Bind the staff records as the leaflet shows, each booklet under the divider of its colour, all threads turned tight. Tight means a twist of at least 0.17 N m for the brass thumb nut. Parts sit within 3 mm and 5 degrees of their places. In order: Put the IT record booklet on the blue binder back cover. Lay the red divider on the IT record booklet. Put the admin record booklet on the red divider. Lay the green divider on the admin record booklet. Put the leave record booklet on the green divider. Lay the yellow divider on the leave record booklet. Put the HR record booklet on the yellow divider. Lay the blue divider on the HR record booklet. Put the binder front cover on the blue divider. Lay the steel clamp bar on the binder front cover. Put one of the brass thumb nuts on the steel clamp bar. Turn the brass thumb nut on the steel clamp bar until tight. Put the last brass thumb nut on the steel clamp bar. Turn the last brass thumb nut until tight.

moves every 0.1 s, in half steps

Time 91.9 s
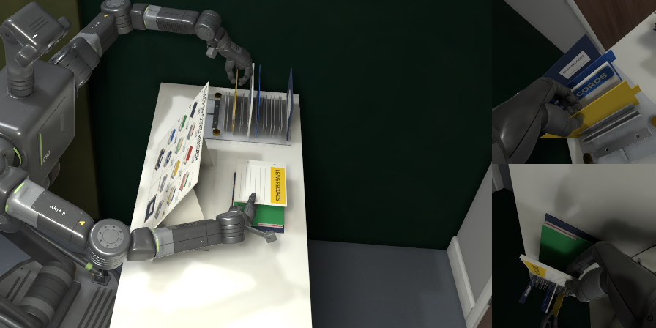C543 R536825565528493596496600508001t515536624i525551625m507552624r490543556l478542551e448792491 L523808683500600507400500502008t515464624i524442625m506442625r490460566l479461559e424770705

R496500498
R496502498
R498504497
R500502497t505525490m499493497
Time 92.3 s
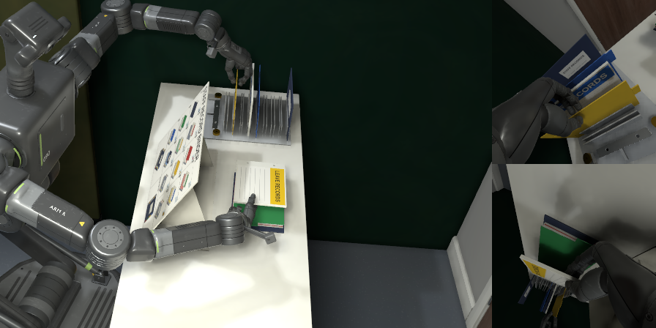C543 R536826565528493596496600508001t515536624i525551625m507552624r490543556l478542551e448793491 L523808683500600507400500502008t515464624i524442625m506442625r490460566l479461559e424770705

hold
hold
R496498498
R493498498
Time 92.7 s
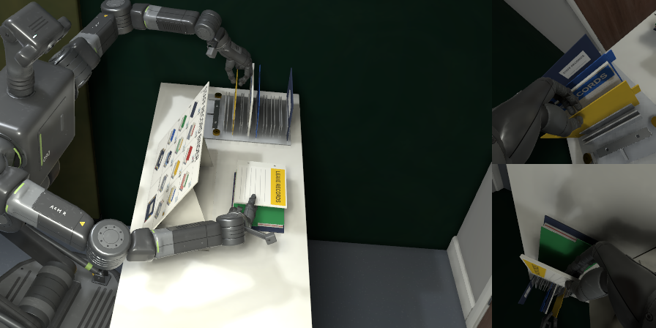C543 R536826565528493596496600508001t515536624i525551625m507553624r490543556l478542551e448793491 L523808683500600507400500502008t515464624i524442625m506442625r490460566l479461559e424770705

hold
R496498501
R497498502
R500498503
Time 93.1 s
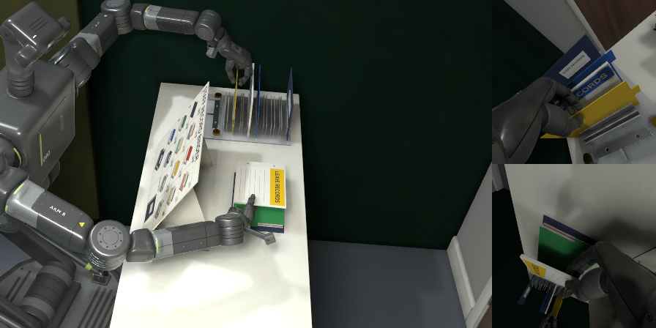C543 R535827565528493596496600508001t515536624i525551625m507553624r490543556l478542551e448793491 L523808683500600507400500502008t515464624i524442625m506442625r490460566l479461559e424770705

R501498502
R500500497
R498502497
hold
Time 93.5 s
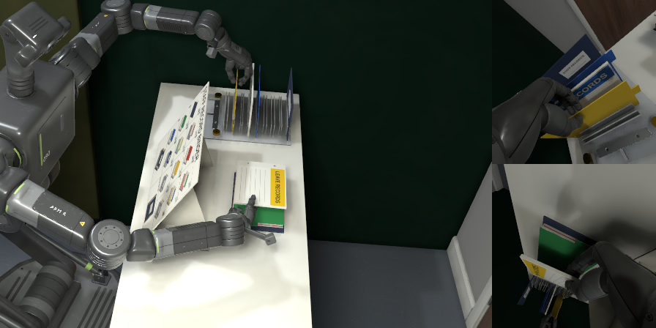C543 R536827565528493596496600508001t515536624i525551625m507553624r490543556l478542551e448793492 L523808683500600507400500502008t515464624i524442625m506442625r490460566l479461559e424770705

R498500497
hold
hold
R497496500
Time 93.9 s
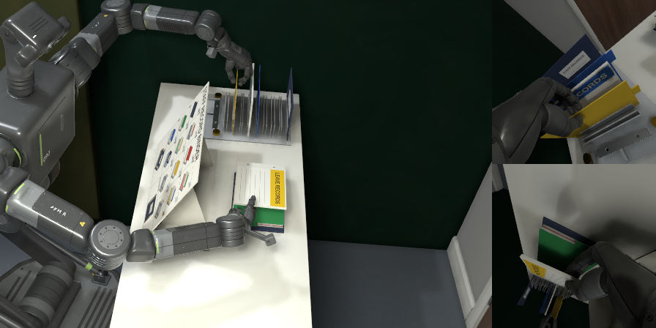C543 R536828565528493596496600508001t515536624i525551625m507553624r490543556l478542551e448794492 L523808683500600507400500502008t515464624i524442625m506442625r490460566l479461559e424770705

hold
hold
R497496500
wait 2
R497496500491500502500 Lt500495500i500504500m500505500
R496498501480500503500t505523490m499494497
R497498502468502507500t505522491m499494498 Lt500495500i500504500m500505500
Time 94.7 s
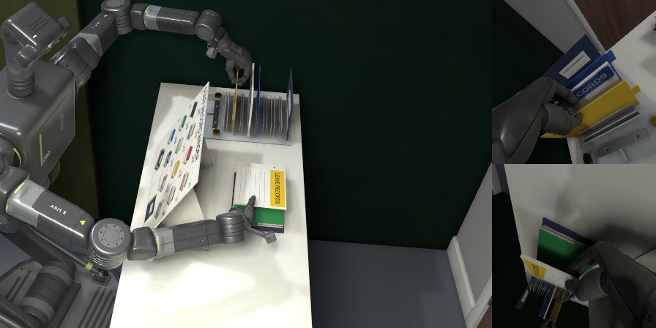C543 R536828565528499596495600502001t516536624i525551625m507553624r490543556l478542551e449791491 L523808683500600507400500502001t515461624i524445625m506445626r490460566l479461559e424770705

R495502504463502510500i496489495e522442519 Li500504500m500502500
R496500505461502511500t504521491 L499496498t500496499i500501500m500502499
R499500506463502510500m499495498 Lt501489496i499503498m500505497r500500498l500500499
R498502504470502507500 Lt502481492i498507496m499509495r500500497l500500497
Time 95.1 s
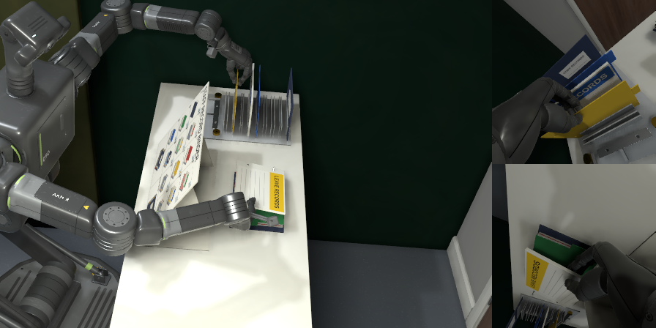C543 R535829565529522593489598481001t517537624i524553626m506553625r490543556l478542551e452781495 L523808683500600507400500502000t515460625i524446625m506446626r490460566l479461559e424769705

R498502504481500504500t502519492i496486494 L497492500t502480491i498508496m499510494
L496478498t502481492m499510495r500500497l501499498
Rt502517493m500494497 L496460498i498508497r500500497l501499498
L498444497l501499498
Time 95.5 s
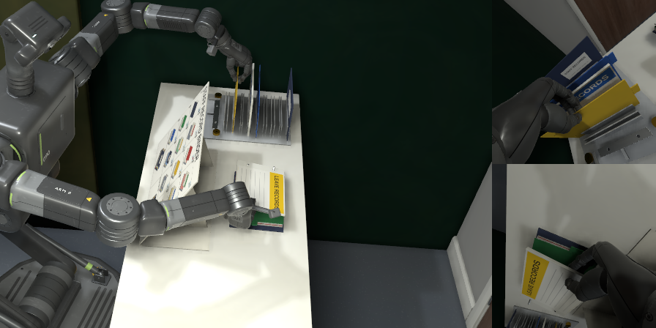C543 R536830565528533590486594470000t517538623i524554626m506553625r490543556l478542551e454778498 L523805683500600507400500502000t515458624i524447625m506447625r490460562l479460555e424769705

L499436498r500500497l500500498
L499440498
L497452500r500499497l500500498
L497468500
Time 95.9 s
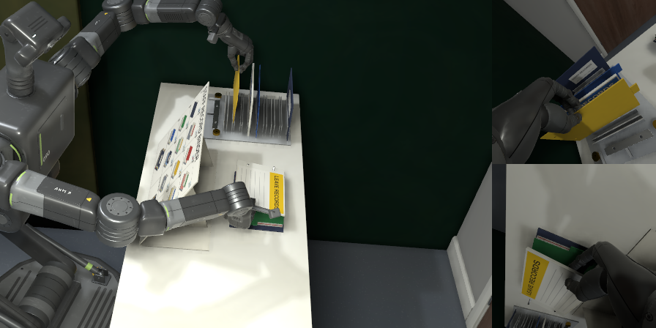C543 R535830565528533590486594470000t517538623i524554626m506553625r490543556l478542551e454779498 L523795683500600507400500502000t515458624i524446625m506447625r490460559l478459553e426766704

Rt501517494
Lr500499499l500499499
hold
hold
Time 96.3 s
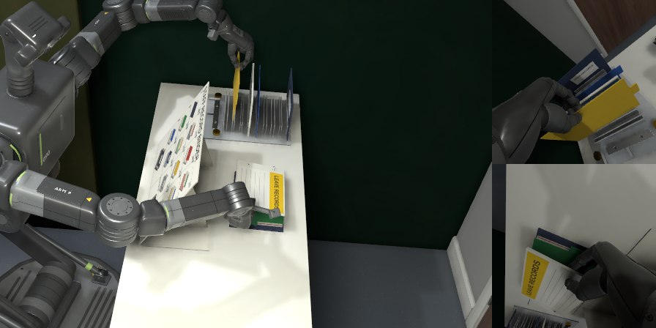C543 R535830565528533590486594470000t517538623i524554626m506553625r490543556l478542551e454779498 L523793683500600507400500502000t515458624i524446625m506447625r490459557l478459552e427766704

R497498500498498494500 Lr500499499l500500499
R498498497497496490500
R498498497496496488500t500517493
R498498497496498491500
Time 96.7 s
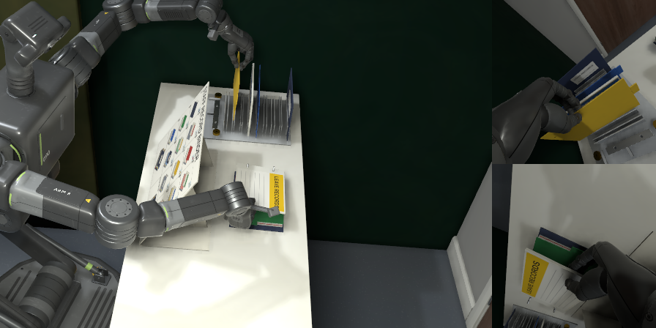C543 R535830565528533590491594468001t516538623i524553626m506553626r490543556l478542551e453779496 L523793683500600507400500502000t515458624i524446625m506447625r490458556l478459551e427766704

R498498497497498492500
R498498497498500497500
R498498497501502502500
R497496500502502506500
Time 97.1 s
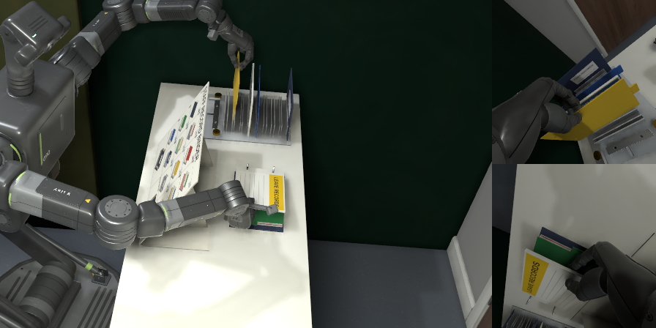C543 R535831566528534590494594467001t516538623i524553626m506553626r490543556l478542551e453778496 L523793683500600507400500502000t515458624i524446625m506447625r490458556l478459551e427766704

R498496501503502508500
R497496502503502508500
R497498502503504508500
R497498502502504506500m500492496
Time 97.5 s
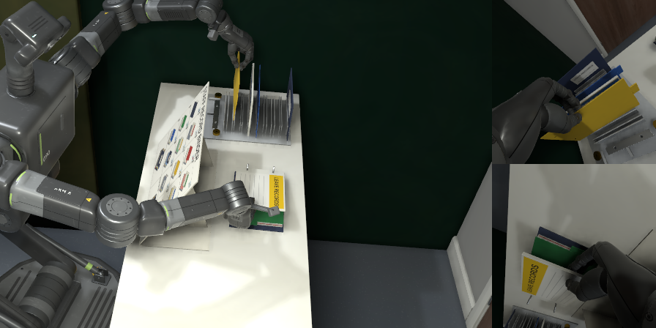C543 R535830566528533590488594469001t515538623i524552626m506554626r490543556l478542551e453779498 L523793683500600507400500502000t515458624i524446625m506447625r490458556l478459551e427766704

R497496502501502504500
R497496502
hold
hold
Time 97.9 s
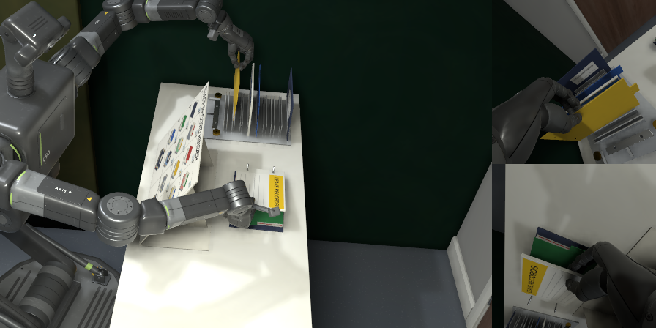C543 R535830566528534590486594469001t515538623i524552626m507554626r490543556l478542551e454779498 L523793683500600507400500502000t515458624i524446625m506447625r490458556l478459551e427766704

Rt501513496i497491497m499494497 L497466492
Rt500504499i499497499m499498499 L495434484497500500500
R499494498t500499500i500501500m500501500 L494394472493500500500
R498492494t500499500 L488374467486500505500
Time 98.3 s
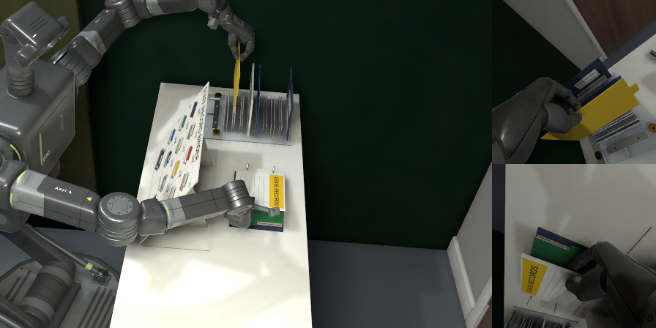C543 R535830566528534590486594469004t515536624i524554626m507556626r490543556l478542551e454779498 L522780680500600504400500502000t515458624i524446625m506447625r490458556l478459551e429763703

R496490488t500498500i500502500m500501500 L479362468470500510500e530440480
R493490478t500498500m500502500 L469366471453500517500
R490488463t500495500i500507499m500507499r500499501l500499501 L461374474443500520500
R489480451t500489500i500512500m500514499r500498504l500500503 L457390472440498523500
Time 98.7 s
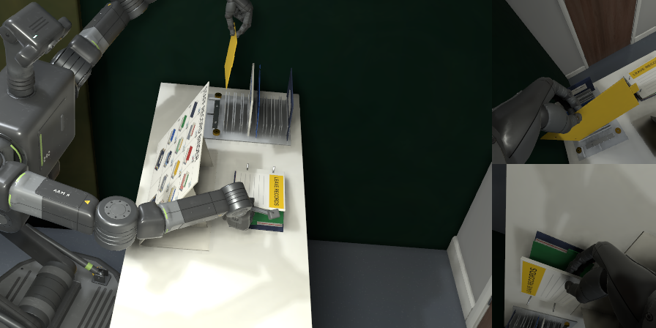C543 R534829562528534590486594469013t515532624i524559626m507561626r490542557l478542551e453778495 L516755674489596474401490504000t515458624i524446625m506447625r490458556l478459551e434752700

R489464451503496498500t500486500i500516499m499514499r500499503l500499504e487480460 L453410467441494524500
R489440461506492495500t500491501i499515499r500499507l501498506 L449430455444490529500
R483410470513480490500t500497501i500506500 L441456437448484534500
R476388478519470488500m500500501l500500502 L433482420454480542500
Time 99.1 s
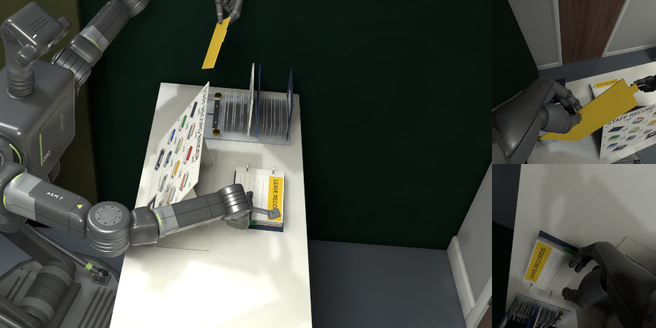C543 R532816555522528594492596474037t515522625i524574626m506573625r490540564l478540558e450774487 L506743663476576440404471502000t515458624i524446625m506447625r490458556l478459551e435749698

R471374484525460484500i500498500m500499500r500500502l500500502 L429510408464480549500
R468370494527454483500i500498500 L428530399473480555500
R466370501527448480500r500500501e504472509 L428546396484482559500e487520512
R463372507526448481500l501499501e511462524 L432552401492486563500
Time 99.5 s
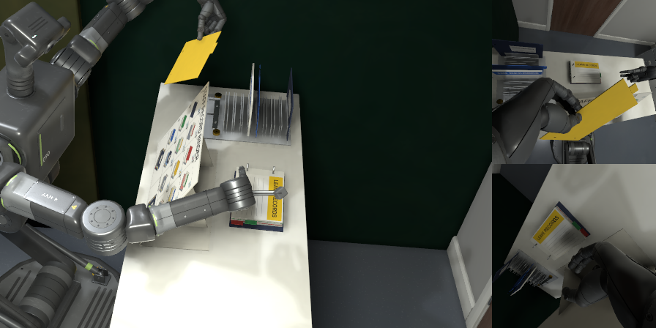C543 R526794554498512599507599488035t515522625i524572626m506572625r490540565l478540559e449770484 L494747646463556426418443499000t515458624i524446625m506447625r490458556l478459551e432754701

R456372511518448481500 L432556406496490565500
R450374513510452483500 L432558409501492564500
R435378516495456484500 L430558405502494563500
R422386518482460483500 L428552406503496560500
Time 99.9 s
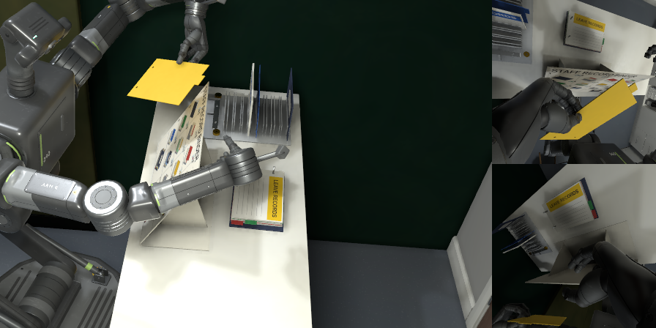C543 R514767557465509593521598499035t515522625i524572626m506572625r490540566l479539560e451759489 L479758626446533423453412495000t515458624i524446625m506447625r490458556l478459551e433755701

R405398526470464477500 L434538415502498546500
R395414536466466471500e477416490 L445524433501498529500
R389436548469468465500 L469512461501500512500e502494499
R392458556477470465500 L485504484
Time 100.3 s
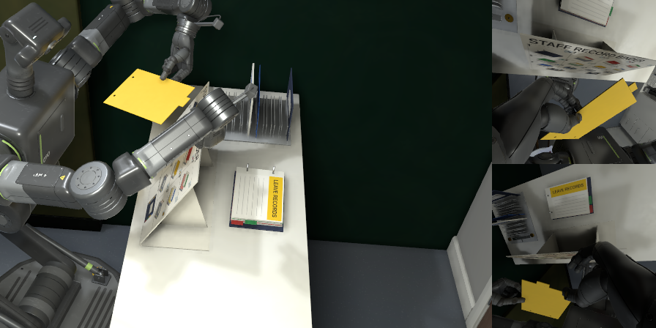C543 R493753564450536579542590486035t515522625i524572626m506572625r490540566l479539560e447744487 L470762615442524422470405494000t515459624i524446625m506447625r490458556l478459551e435755700

R417486552487478475500
R444510542492486486500
R472514523
R489506508
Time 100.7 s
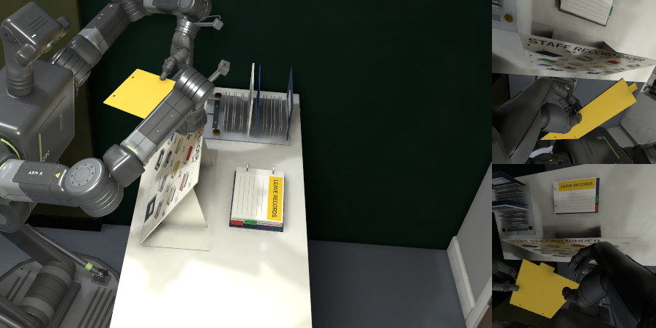C543 R483754571447545572551585485035t515522625i524572626m506572625r490540566l479539560e445741486 L470762615442524422469405494000t515459624i524446625m506447625r490458556l478459551e435754700

hold
hold
hold
R498508501508498507500t500507500i500494500m500495501
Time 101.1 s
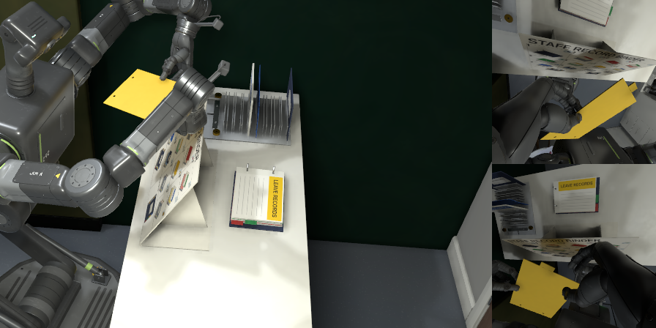C543 R483754571447544572551585486034t515522625i524571626m506572625r490540566l479539560e445741486 L470762615442524422469405494000t515459624i524446625m506447625r490458556l478459551e435754700

R499520506516496515500m500495501
R500528507522492523500t500506500i500494500m500495500
R499528508523492525500t500506499i500494499m500494499
R498530511523492525500t500505500i500494500m500494500
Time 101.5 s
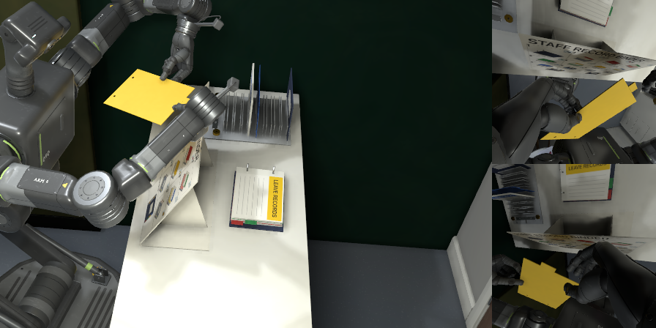C543 R483759573438525574538592500017t515531624i524563625m506564625r490540566l479539560e448750486 L470762615442524422469405494000t515459624i524446625m506447625r490458556l478459551e435754700

R494530515522492523500t500505500i500494500m500495500
R482524523516494518500t500504500i500495500m500495500
R471516531510496510500t500505500i500494500m500494500
R465508536t500505500i500494500m500494500
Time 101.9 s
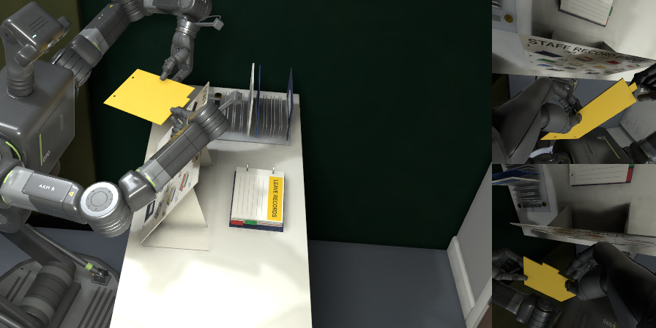C543 R480763578434511574528595511005t515537625i524556626m506557626r490540566l479539560e450758487 L470762615442524422469405494000t515459624i524446625m506447625r490458556l478459551e435754700

R467506532t500505500i500494500m500494500
R477502520t500506500m500494500
Rt500504499i499497499m500498499
R497498500t501512495i498495497m500497497r500500498l500501498
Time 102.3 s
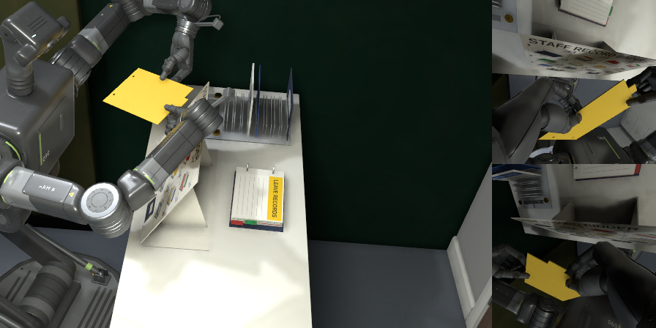C543 R477764582434511574528595511000t515539625i524553626m506553626r490540566l479539560e450759487 L470762615442524422469405494000t515459624i524446625m506447625r490458556l478459551e435754700

R497498500t503518492i497492496m499494495r500500497l501500497
Rt503518492i497491496m499493496l501500497
Ri498490496m499492496r500500497l501500497 Lt502482493r499499500
Rr500500497
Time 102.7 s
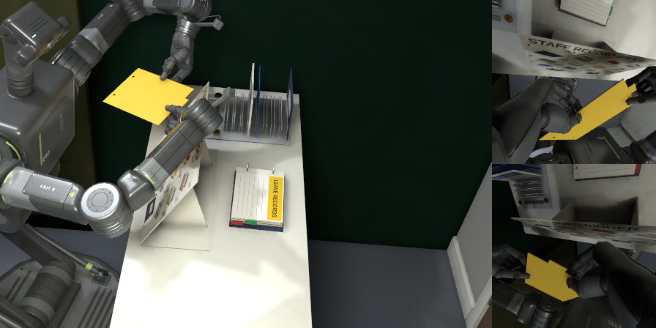C543 R477764582434511574528595511000t515541624i524553625m506553625r490540562l479539556e450759487 L470762615442524422469405494000t515459624i524446625m506447625r490457556l478459551e435754700

Ri498490496l500500498
Rr500500497l500500498
hold
Rr500501497l500501498
hold
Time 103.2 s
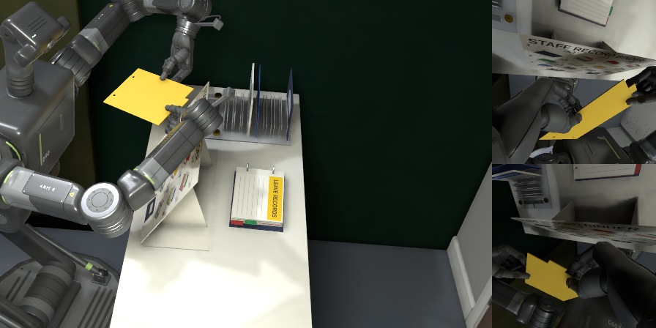C543 R477764582434511574528595511000t515541624i524552625m506553625r490541558l479540553e450759487 L470762615442524422469405494000t515459624i524446625m506447625r489457556l478459551e435754700

hold
R496500498r500501499l500501499
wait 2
Rt502517493m500493497r499501499l500501499
hold
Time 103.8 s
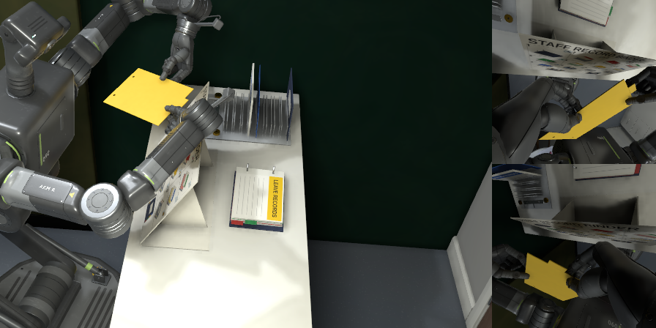C543 R476764582434511574528595511000t515541624i524552625m506553625r490542556l478542551e450759487 L470762615442524422469405494000t515459624i524446625m506447625r489457556l478459551e435754700

hold
Lt501491497i499504499m499505498
Lt499500500i500501500m500501500
Lt500501500i500499500m500499500
Lt500501500i500498500m500498500
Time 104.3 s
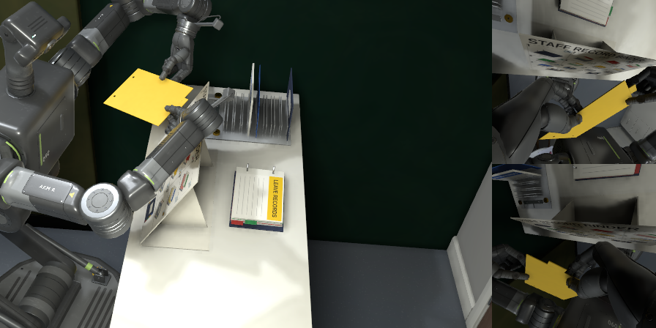C543 R476764582434511574528595511000t515541624i524552625m506553625r490542556l478542551e450759487 L470762615442524422469405494000t515461625i524446625m506446626r489457556l478459551e435754700

Lt500501500i500497500m500497500
Lt500502500i500497500m500497500
Lt500503500i500497500m500497500
Li500499500m500497500
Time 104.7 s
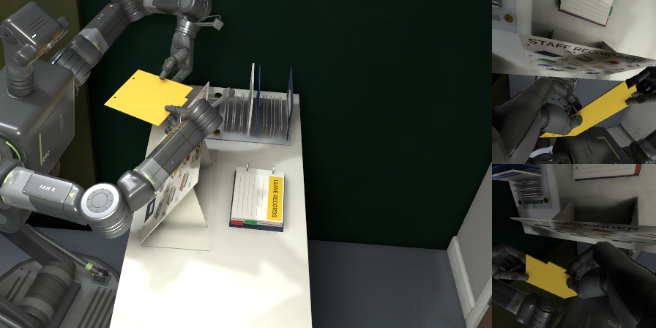C543 R476764582434511574528595511000t515540624i524552625m506553625r490542556l478542551e450759487 L470762615442524422469405494006t515463625i524442625m506443625r489457556l478459551e435754700

Lt500503500i500499500r500500503l500501501
Li500499500r500501504l501502505
Lr501502507l501501504
Ll501501503
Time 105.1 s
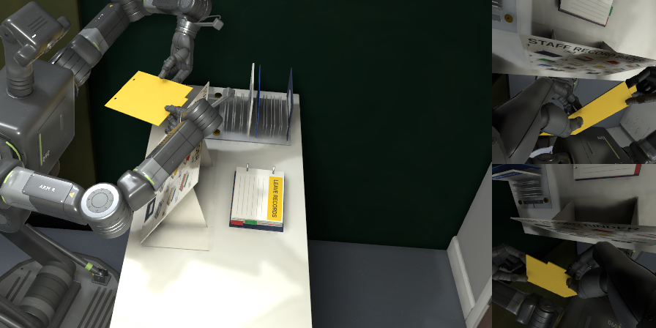C543 R476764582434511574528595511000t515540624i524552625m506553625r490542556l478542551e450759487 L470762615442524422469405494010t515466625i524441625m506441625r490458561l478460555e435754700

L509494508500500497500r500500503l501501505
L529490529501502494500r500500502
R503490488502504499500 L562486546505506484500r500500502l500500503
R512476466502512496500 L595488554510512470500
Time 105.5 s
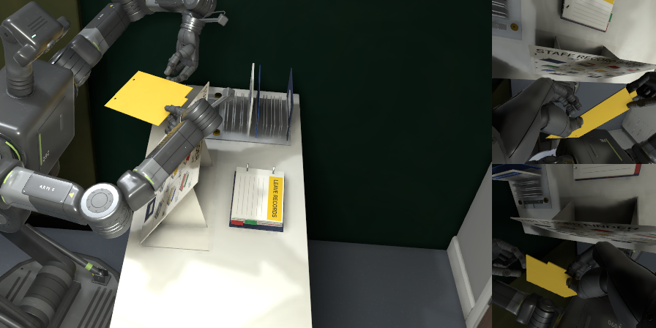C543 R477764581434511574528595511000t515540624i524552625m506553625r490542556l478542551e450759487 L476761620442527423465407493010t515466625i524441625m506441625r490459565l479461559e436753699

R537464443504524489500e474482452 L618494552519518458500r500501501e541448465
R565462427510540483500e469484441 L627500543529520451500
R594468425516550481500e468496444 L627504540539516451500
R607478430521556482500e474512452 L622506544548510457500
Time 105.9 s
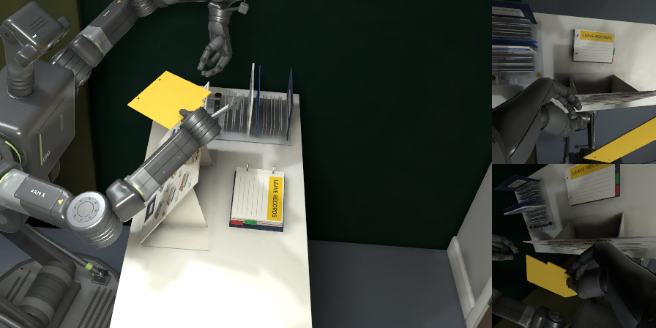C543 R489758570454512588539592508000t515540624i524552625m506553625r490542556l478542551e445757476 L500762630445555437439422485010t515466625i524441625m506441626r490460566l479461559e445743691

R616498441526554491500e483530468 L613508555554504465500
R617518450533550501500e494548482 L601512565557500470500
R615542460538544511500 L586518576556500468500
R603570471538538521500 L569526583553508463500
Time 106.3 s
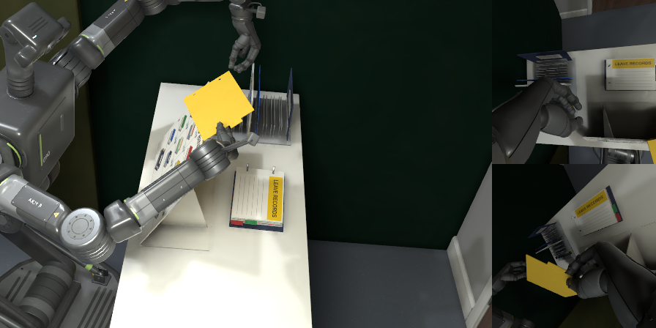C543 R513760560486494599544589512000t515540624i524552625m506553625r490542556l478542551e443765472 L521766643459583463425446463010t515466625i524441625m506441626r490460566l479461559e452735682

R587596483529532533500 L552534591545518457500
R568612494516528538500 L538538589535528454500
R552620499500524540500e515532531 L527544587529536451500
R540628500484522539500 L519550583524540452500
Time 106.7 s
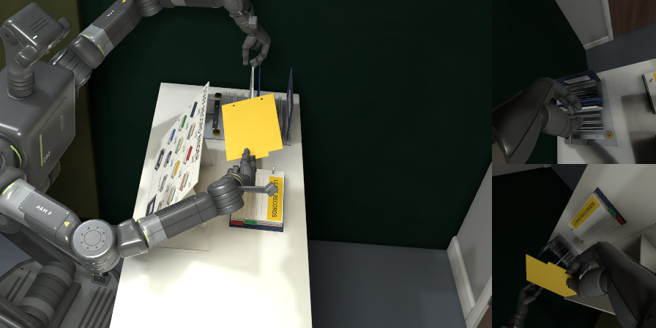C543 R528777558506480598528594517000t515540624i524552625m506553625r490542556l478542551e446777477 L530773659478597488410476464010t515466625i524441625m506441626r490460566l479461559e447742689

R530622500476520535500 L513558575520540453500
R520616503474516529500t503518493r500501500 L510566567516538458500
R513606508478512521500 L506576558513534463500
R508598511484508515500 L503584548510528470500
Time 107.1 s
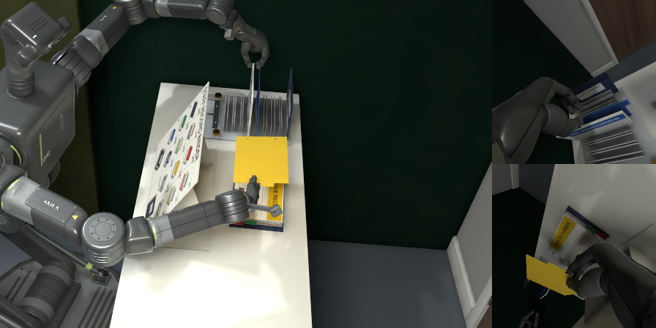C543 R535804559521499598506600500000t515540624i524552625m506553625r490543556l478542551e449779484 L534787675509599504401510491010t515466625i524441625m506441626r490460566l479461559e434758701

R505588514487506510500e511520532 L501584534508520477500
R502576513492504506500e506520528 L500576520505514486500
R500552510 L499554508502506493500
L497526500
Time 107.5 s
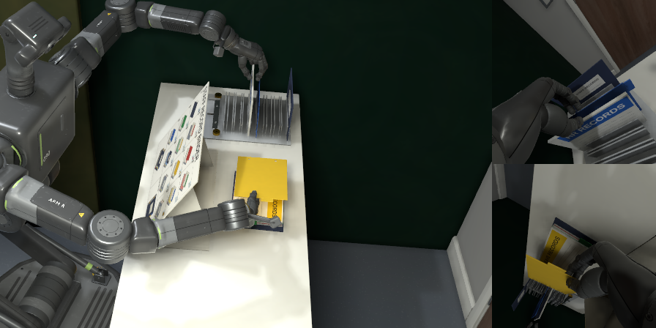C543 R536819562524506597501600493000t515540624i524552625m506553625r490543556l478542551e450783489 L535802681520598506402520502010t515466625i524441625m506441626r490460566l479461559e427767704

R497506500 L498506497
L496498498500500500500
L497496500
R497496500
